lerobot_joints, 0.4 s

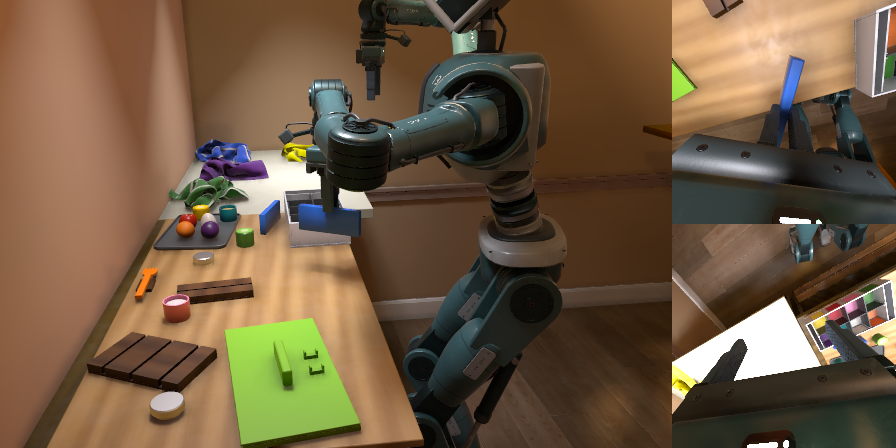R joints -1 121 29 125 -49 92 -136, 296 -293 1160, 0 0 -100, 0 100 0, 110. L joints 83 59 -74 134 -86 100 61, 322 205 1000, 0 0 -100, -24 -97 0, 14. Torso joints 400. Base. Camera 107 1287 1332, 18 -93 -32, -98 -18 -2
{"right_j1.pos": -0.8, "right_j2.pos": 120.9, "right_j3.pos": 29.3, "right_j4.pos": 124.6, "right_j5.pos": -49.2, "right_j6.pos": 92.5, "right_j7.pos": -136.0, "right_grip.pos": 100, "left_j1.pos": 82.7, "left_j2.pos": 59.0, "left_j3.pos": -74.1, "left_j4.pos": 134.2, "left_j5.pos": -86.2, "left_j6.pos": 99.7, "left_j7.pos": 61.4, "left_grip.pos": 12, "t1.pos": 399.6, "forward.pos": 0.0, "left.pos": 0.0, "turn_left.pos": 0.0}

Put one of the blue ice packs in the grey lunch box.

{"right_j1.pos": -0.8, "right_j2.pos": 120.9, "right_j3.pos": 29.3, "right_j4.pos": 124.6, "right_j5.pos": -49.2, "right_j6.pos": 92.4, "right_j7.pos": -136.0, "right_grip.pos": 100, "left_j1.pos": 83.9, "left_j2.pos": 38.1, "left_j3.pos": -76.7, "left_j4.pos": 122.5, "left_j5.pos": -88.9, "left_j6.pos": 100.4, "left_j7.pos": 88.1, "left_grip.pos": 0, "t1.pos": 400.0, "forward.pos": 0.1, "left.pos": 0.0, "turn_left.pos": 0.0}
